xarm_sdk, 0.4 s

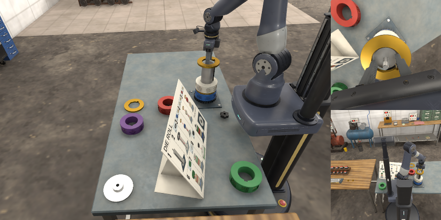R 257 -248 260, 0 1 -100, -37 -93 -1, 45. Base. Camera 495 778 815, 0 -76 -65, -100 3 -4
arm.set_servo_cartesian([257.2, -248.2, 260.4, -179.6, 0.0, -21.9])
arm.set_gripper_position(349)
base.move(0.0, 0.0, 0.0)

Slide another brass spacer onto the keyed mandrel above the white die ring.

arm.set_servo_cartesian([256.9, -248.2, 250.9, -179.6, 0.0, -21.9])
arm.set_gripper_position(272)
base.move(0.0, 0.1, 0.0)
